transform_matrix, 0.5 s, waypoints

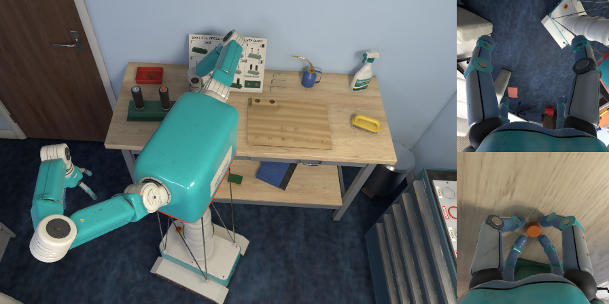R 257 -522 15, 0 0 -100, -1 100 0, 32, tips 0 -23 122, 22 0 121, 0 22 121, -23 0 121. L 291 307 391, 0 1 -100, 1 -100 -1, 126, tips 0 73 123, 73 0 123, 0 -73 123, -73 0 123. Base. Camera -418 675 1552, 21 -53 -83, -91 -40 3
right matrix: -1.000 -0.008 0.003 0.257 -0.008 1.000 0.004 -0.522 -0.003 0.004 -1.000 0.015; gripper: 0.032; thumb: 0.000 -0.023 0.122; index: 0.022 0.000 0.121; middle: 0.000 0.022 0.121; ring: -0.023 0.000 0.121
left matrix: 1.000 0.008 0.003 0.291 0.008 -1.000 0.007 0.307 0.003 -0.007 -1.000 0.391; gripper: 0.126; thumb: 0.000 0.073 0.123; index: 0.073 0.000 0.123; middle: 0.000 -0.073 0.123; ring: -0.073 0.000 0.123
base: 0.000 0.000 0.000

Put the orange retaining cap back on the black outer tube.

right gripper: 0.017; thumb: 0.000 -0.015 0.120; index: 0.011 0.000 0.118; middle: 0.000 0.012 0.118; ring: -0.012 0.000 0.118
left matrix: 1.000 0.009 0.003 0.291 0.008 -1.000 0.008 0.307 0.003 -0.008 -1.000 0.391
